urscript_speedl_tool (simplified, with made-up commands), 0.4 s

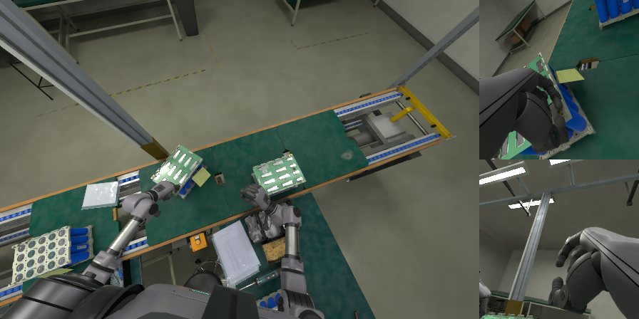R 1 722 122, -90 24 37, -8 -92 39, 7, tips 16 31 108, 22 62 109, 5 43 74, -11 40 66, -27 38 59. L -356 873 143, 0 100 -1, -55 -1 -84, 3, tips 16 -33 108, 22 -59 110, 5 -43 74, -11 -40 66, -27 -38 59. Base. Camera 1829, 0 93 36, 100 0 0

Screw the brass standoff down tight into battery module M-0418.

right: speedl(in_tool([0.000, 0.000, 0.000, 0.00, 0.00, 0.00]), a=5)
right: rq_move(236)
right: set_thumb([0.000, 0.000, 0.000])
right: set_index([0.000, 0.000, 0.000])
right: set_middle([0.000, 0.000, 0.000])
right: set_ring([0.000, 0.000, 0.000])
right: set_little([0.000, 0.000, 0.000])
left: speedl(in_tool([-0.001, 0.005, -0.002, 0.00, 0.01, -1.80]), a=5)
left: rq_move(247)
left: set_thumb([0.000, 0.000, 0.000])
left: set_index([0.000, 0.000, 0.000])
left: set_middle([0.000, 0.000, 0.000])
left: set_ring([0.000, 0.000, 0.000])
left: set_little([0.000, 0.000, 0.000])
set_base([0.000, 0.000, 0.000])
